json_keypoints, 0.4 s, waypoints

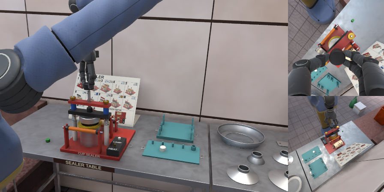R 596 -211 328, 0 -1 -100, 77 64 0, 37, tips 0 -29 175, 15 31 177, -15 30 177. Base. Camera -452 -700 659, 93 20 -32, 22 -97 4
{"arm": {"points": [595.8, -210.0, 447.7, 573.9, -229.0, 327.8, 617.5, -192.4, 327.6], "thumb": [0.0, -28.7, 175.2], "index": [15.2, 31.1, 177.5], "middle": [-15.2, 30.4, 177.5]}, "base": [0.0, 0.0, 0.000]}

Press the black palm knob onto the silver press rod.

{"arm": {"points": [594.0, -209.9, 442.3, 579.9, -222.5, 321.9, 612.0, -195.6, 322.6], "thumb": [0.0, 1.4, 163.2], "index": [15.2, 5.1, 168.5], "middle": [-15.2, 4.5, 168.5]}}
